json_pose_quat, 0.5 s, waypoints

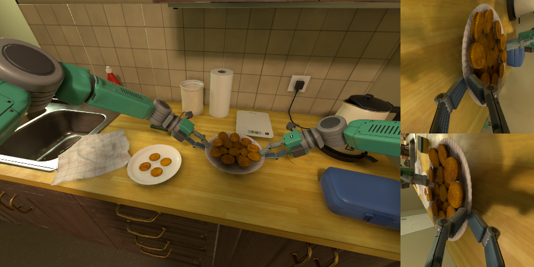R 600 -136 51, 0 79 -61, -3 -61 -79, 4. L 602 87 52, -1 -80 -60, -2 -60 80, 4. Base. Camera 132 16 488, 77 15 -62, 19 -98 0
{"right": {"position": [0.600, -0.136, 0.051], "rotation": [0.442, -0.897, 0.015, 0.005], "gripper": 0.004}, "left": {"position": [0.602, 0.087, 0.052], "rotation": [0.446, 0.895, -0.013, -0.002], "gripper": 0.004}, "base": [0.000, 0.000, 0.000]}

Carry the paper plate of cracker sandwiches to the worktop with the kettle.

{"right": {"position": [0.601, -0.136, 0.023], "rotation": [0.440, -0.898, 0.015, -0.004], "gripper": 0.000}, "left": {"position": [0.602, 0.087, 0.025], "rotation": [0.445, 0.896, -0.010, -0.004], "gripper": 0.000}}
